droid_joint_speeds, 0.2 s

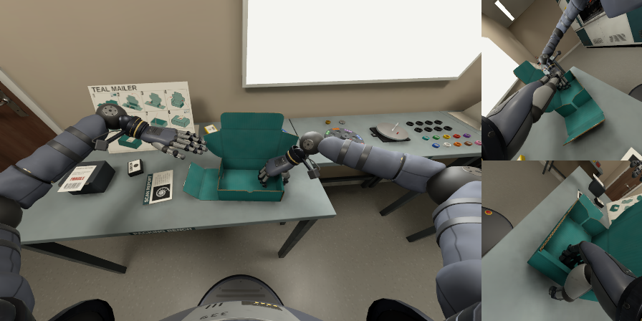R joints 73 46 -89 96 102 -56 -50, 491 -135 870, 1 -7 -100, -3 100 -7, 60, tips 15 8 124, 21 82 125, 4 84 125, -12 86 121, -27 88 109. L joints 60 56 -56 89 127 -78 -70, 497 205 1007, -4 -34 -94, 9 94 -34, 28, tips 55 -103 75, 27 -144 97, 4 -149 107, -18 -144 98, -40 -123 85. Torso joints 701. Base. Head 0 48. Camera 126 0 1411, 67 0 -74, 0 -100 0

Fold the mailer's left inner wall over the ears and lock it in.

[0.00, 0.00, 0.00, 0.00, 0.00, 0.00, 0.00, 0.33, 0.000, 0.000, 0.000, 0.002, 0.010, 0.001, -0.003, 0.007, 0.001, 0.000, 0.000, 0.000, 0.000, 0.000, 0.000, 0.00, 0.00, 0.00, -0.01, 0.00, 0.00, 0.00, 0.70, 0.000, 0.000, 0.000, 0.000, 0.000, 0.000, 0.000, 0.000, 0.000, 0.000, 0.000, 0.000, 0.000, 0.000, 0.000, -0.001, 0.000, 0.000, 0.00, 0.00, 0.00]
